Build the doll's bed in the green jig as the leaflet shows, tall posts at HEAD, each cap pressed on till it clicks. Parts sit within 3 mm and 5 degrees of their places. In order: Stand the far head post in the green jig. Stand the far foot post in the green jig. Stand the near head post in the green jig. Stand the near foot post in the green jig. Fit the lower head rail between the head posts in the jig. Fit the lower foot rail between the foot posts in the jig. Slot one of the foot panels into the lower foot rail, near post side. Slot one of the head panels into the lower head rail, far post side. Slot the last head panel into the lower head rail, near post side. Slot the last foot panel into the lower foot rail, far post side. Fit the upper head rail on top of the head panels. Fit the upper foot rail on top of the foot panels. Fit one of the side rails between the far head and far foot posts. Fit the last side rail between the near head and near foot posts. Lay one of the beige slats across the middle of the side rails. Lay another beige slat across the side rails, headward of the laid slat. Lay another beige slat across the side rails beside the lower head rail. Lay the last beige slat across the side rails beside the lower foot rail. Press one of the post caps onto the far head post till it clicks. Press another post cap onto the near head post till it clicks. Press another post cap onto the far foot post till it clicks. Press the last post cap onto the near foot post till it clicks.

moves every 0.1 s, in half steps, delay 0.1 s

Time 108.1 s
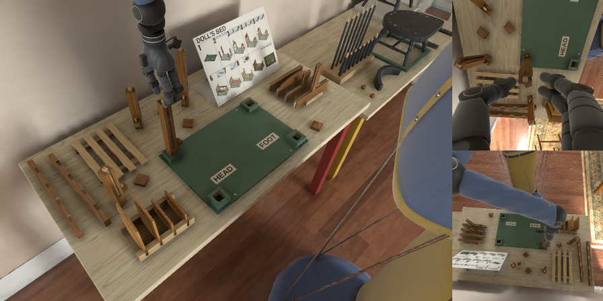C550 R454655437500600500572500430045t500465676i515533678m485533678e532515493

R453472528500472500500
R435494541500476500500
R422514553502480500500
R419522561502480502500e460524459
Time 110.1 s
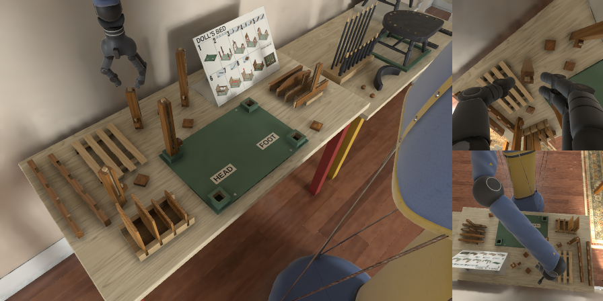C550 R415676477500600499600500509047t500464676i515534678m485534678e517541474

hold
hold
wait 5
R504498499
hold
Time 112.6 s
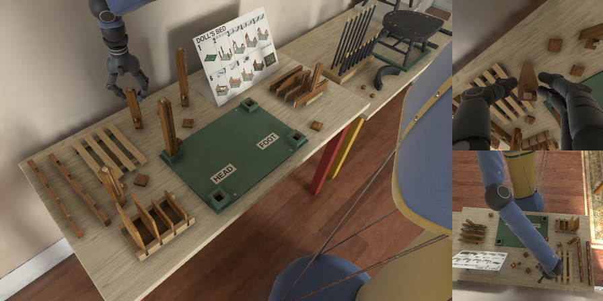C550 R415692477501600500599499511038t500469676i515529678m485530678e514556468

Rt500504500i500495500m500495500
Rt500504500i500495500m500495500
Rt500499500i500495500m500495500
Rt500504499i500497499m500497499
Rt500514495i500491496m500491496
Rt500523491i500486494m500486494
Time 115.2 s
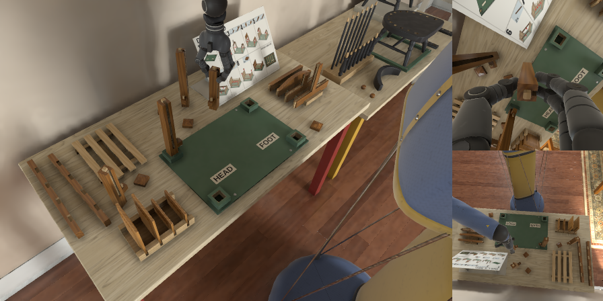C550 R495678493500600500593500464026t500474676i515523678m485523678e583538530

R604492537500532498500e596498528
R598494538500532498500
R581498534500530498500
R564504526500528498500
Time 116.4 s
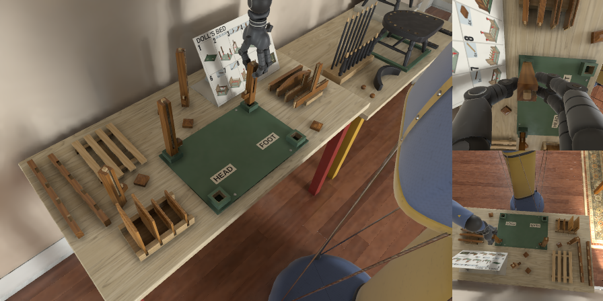C550 R529682508501600500569499428026t500474676i515523678m485523678e617541538

hold
hold
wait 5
R499496496
hold
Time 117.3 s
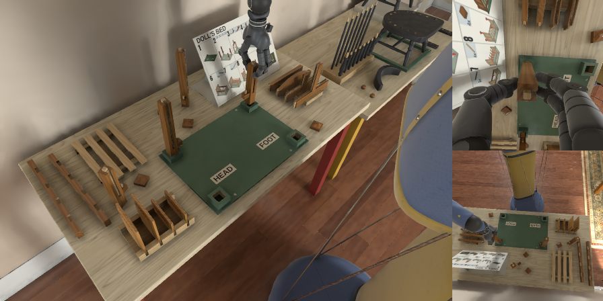C550 R529682508501600499568499427026t500474676i515523678m485523678e617541538

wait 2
R500498498
R501502496
R501504496
R501506496
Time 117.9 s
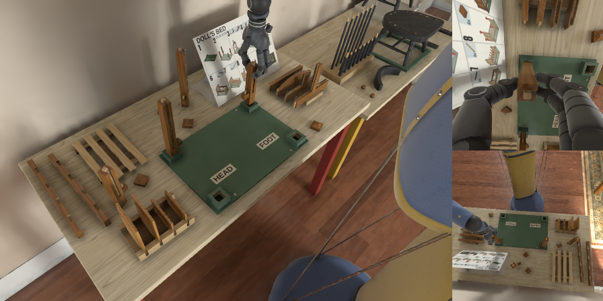C550 R529682507501600499568499427026t500474676i515523678m485523678e617541538

R500506498
R502506498
R502506498
R501508496500500502500
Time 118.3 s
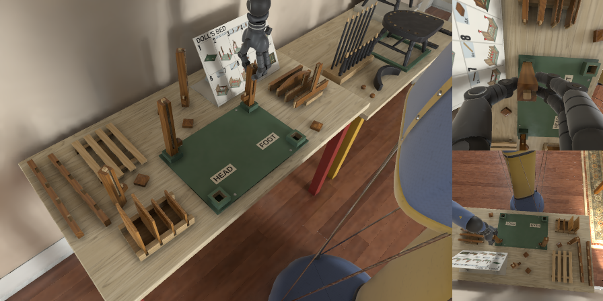C550 R529684507501600499568499427026t500474676i515523678m485523678e616542538

R501506496e496504499
R502506498e494500499
R500506498
R502506498
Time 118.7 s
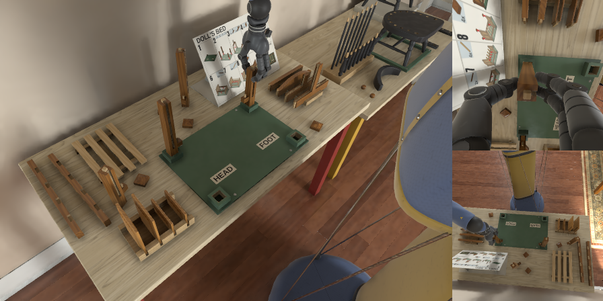C550 R529687507500600499569499427026t500474676i515523677m485523678e615542538

R502506498
R502506498
R502506498
R499506496
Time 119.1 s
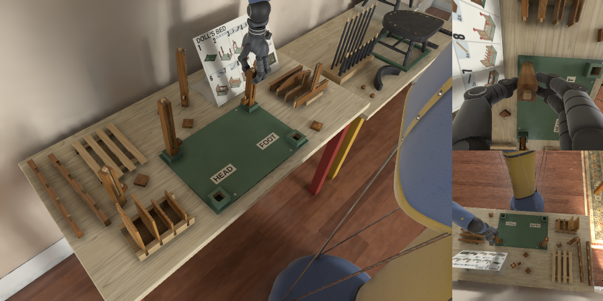C550 R529689507500600499569499427026t500474676i515523678m485523678e615544538

R499504496
R502496498
hold
hold
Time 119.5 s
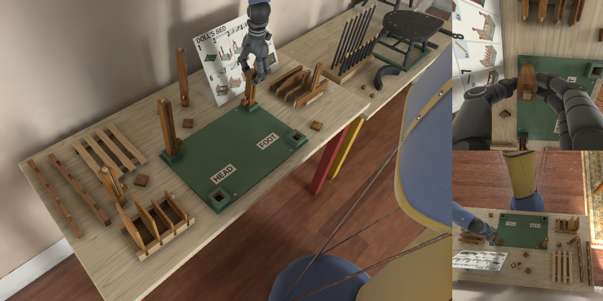C550 R529690507500600499568499427026t500474676i515523677m485523678e615544538

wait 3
Rt500514495i500489496m500489496
Rt500503499i500497499m500497499
Rt500499500i500501500m500501500
Rt500498500i500502500m500502500
Rt500497500i500503500m500503500
Rt500497500i500504500m500504500
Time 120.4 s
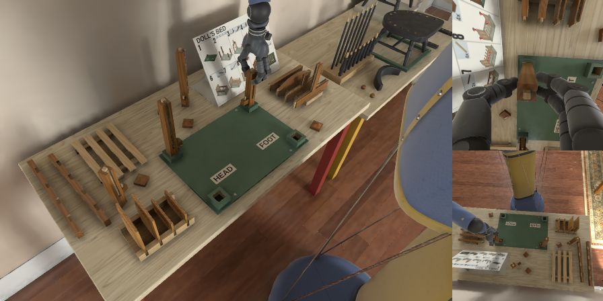C550 R529690507500600499569499427030t500472676i515525678m485525678e615544538

hold
Ri500504500m500504500
R501490496t500499500
R501470496
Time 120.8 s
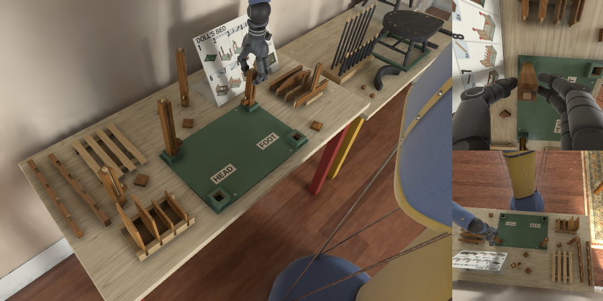C550 R529690507500600499569499427037t500469676i515529678m485529678e615544538

R500450498t500499500
R502440498
R495438495500502498500t500496500i500504500m500504500
R476442499500510498500
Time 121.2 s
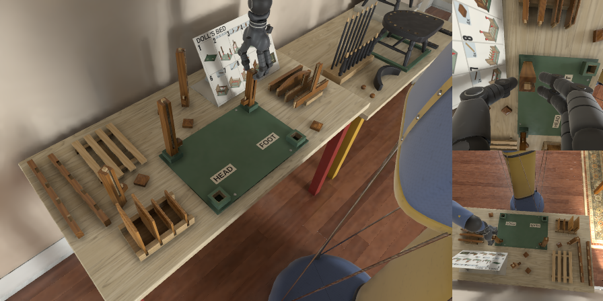C550 R529681507500600499569500427040t500468676i515530678m485531678e618541539

R454450500500518500500e463480497
R426454502500526500500m500501500
R408456504502530500500
R402462505502532500500
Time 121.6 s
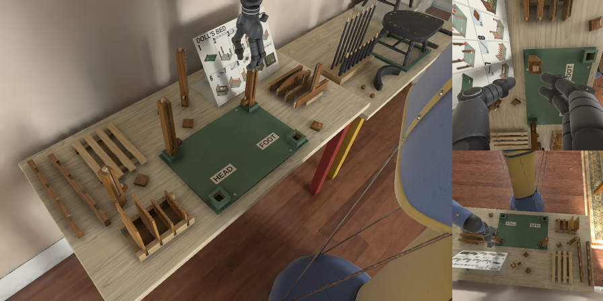C550 R519670508500600499559499419047t500465676i515534678m485534678e612536538

R400464505500532500500
R400464505500532500500e414490477
R402466505502532500500
R400466505502534500500
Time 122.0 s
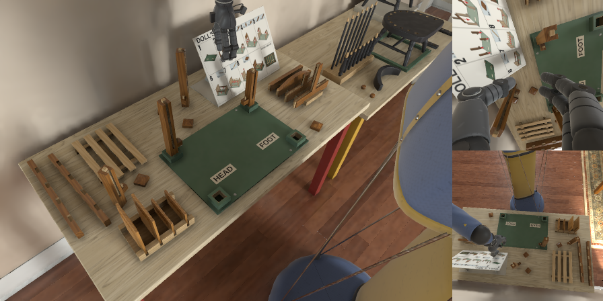C550 R497663509500600499537499407047t500465676i515534678m485534678e594534533

R400470503502534502500
R404472503502534502500
R410474504502532502500e418492462
R424482502500526500500e422478462
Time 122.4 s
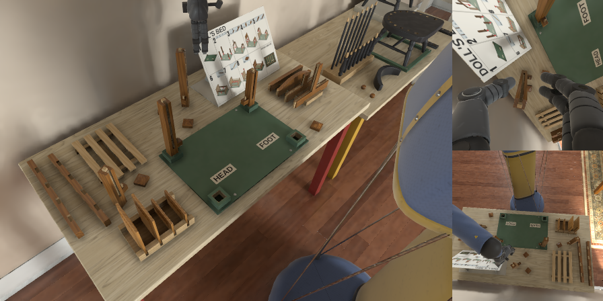C550 R478658511501600500516499401047t500465676i515534678m485534678e576534527

R442488502502520502500e437484466
R462496501502514502500
R476498501500510502500
R490504499
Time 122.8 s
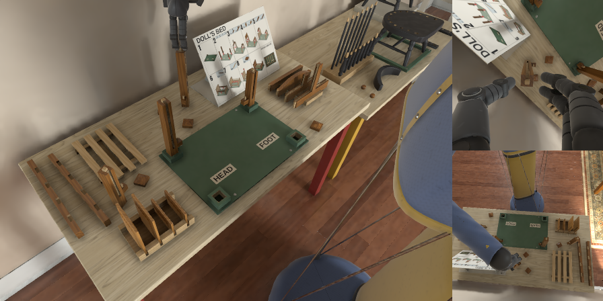C550 R461655512501600500496500400047t500465676i515534678m485534678e563530520

R497502496
R501500496502500500500
R501496496
hold
